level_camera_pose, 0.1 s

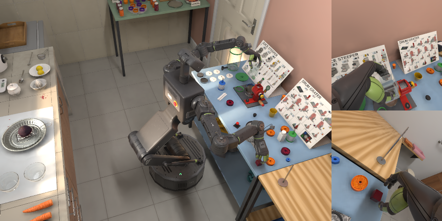R 610 1493 1022, 0 100 0, 29 0 -96, 46, tips 15 16 125, 24 77 125, 6 77 125, -10 40 66, -21 39 60. L 673 1276 1682, 13 87 -48, -97 0 -26, 39, tips 16 -17 124, 23 -71 126, 6 -71 125, -10 -42 56, -22 -42 51. Base. Camera 1569, 0 72 69, 100 0 0
R653873506500600500529500404046t500500500i500500500m500500500r500500500l500500500 L668819671513587452403500474039t500500500i500500500m500500500r500500500l500500500 B500500500

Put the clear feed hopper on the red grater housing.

L675821660515587452404500471024t501484498i499508498m500507498r500500501l501500500
